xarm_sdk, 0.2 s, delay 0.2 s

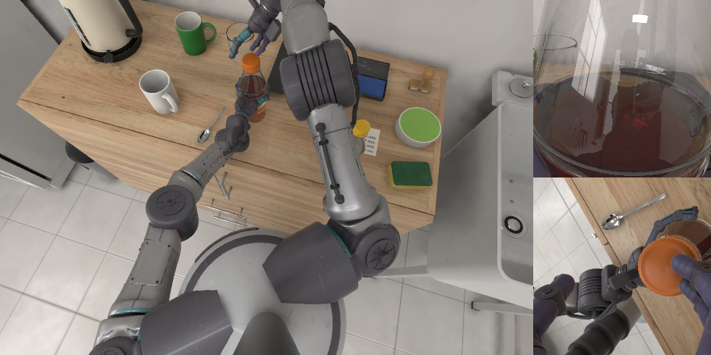R 446 -197 239, 14 48 -87, 25 -86 -43, 56, tips 0 -33 96, 8 32 97, -8 37 97. L 464 -226 108, 70 -72 0, -72 -70 1, 47, tips 0 29 95, 8 -27 96, -8 -32 98. Camera 29 -26 678, 32 -17 -93, -47 -88 0
right.set_servo_cartesian([446.4, -197.0, 239.1, -153.4, -14.1, 9.3])
right.set_gripper_position(573)
right.move_thumb(0.0, -32.8, 96.3)
right.move_index(7.6, 32.0, 97.0)
right.move_middle(-7.6, 37.4, 96.9)
left.set_servo_cartesian([463.8, -225.9, 107.6, 115.1, -89.5, 19.1])
left.set_gripper_position(482)
left.move_thumb(0.0, 29.2, 95.0)
left.move_index(7.6, -26.9, 95.8)
left.move_middle(-7.6, -31.7, 98.3)

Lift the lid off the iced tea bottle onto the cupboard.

right.set_servo_cartesian([447.3, -206.8, 234.9, -169.9, 0.1, -19.0])
right.set_gripper_position(558)
right.move_thumb(0.0, -32.6, 96.3)
right.move_index(7.6, 32.2, 97.0)
right.move_middle(-7.6, 33.6, 96.9)
left.set_servo_cartesian([464.0, -225.9, 107.3, 95.8, -89.6, 38.4])
left.set_gripper_position(330)
left.move_thumb(0.0, -8.5, 79.9)
left.move_index(7.6, 7.8, 84.7)
left.move_middle(-7.6, -13.7, 98.6)
